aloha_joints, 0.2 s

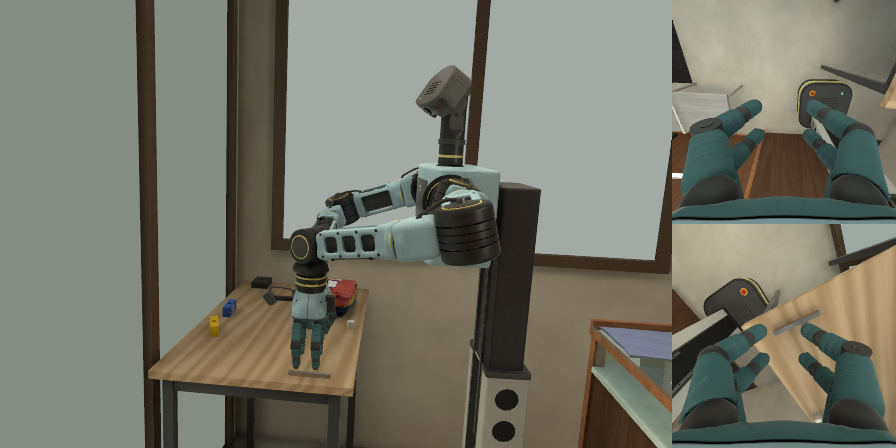R joints 72 17 -98 99 70 -80 114, 380 8 954, 0 0 -100, 88 -48 0, 34, tips 18 -25 131, 19 25 131, -19 25 131, -19 -25 131. L joints 104 90 -118 126 -99 78 -54, 358 358 1032, 1 0 -100, 0 -100 0, 45, tips 18 30 131, 19 -31 131, -19 -31 131, -19 31 131. Torso joints 836. Base. Camera 261 1316 1450, 5 -99 -16, -100 -6 4
[1.816, 1.571, -2.062, 2.192, -1.721, 1.364, -0.936, 0.40, 0.018, 0.030, 0.131, 0.019, -0.031, 0.131, -0.019, -0.031, 0.131, -0.019, 0.031, 0.131, 1.258, 0.292, -1.716, 1.729, 1.227, -1.391, 1.996, 0.31, 0.018, -0.025, 0.131, 0.019, 0.025, 0.131, -0.019, 0.025, 0.131, -0.019, -0.025, 0.131, 0.836, 0.000, 0.000, 0.000]

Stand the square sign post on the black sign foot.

[1.816, 1.571, -2.063, 2.191, -1.722, 1.364, -0.936, 0.40, 0.018, 0.030, 0.131, 0.019, -0.031, 0.131, -0.019, -0.031, 0.131, -0.019, 0.031, 0.131, 1.225, 0.336, -1.714, 1.711, 1.199, -1.371, 2.160, 0.31, 0.018, -0.025, 0.131, 0.019, 0.026, 0.131, -0.019, 0.025, 0.131, -0.019, -0.025, 0.131, 0.837, 0.000, 0.000, 0.000]
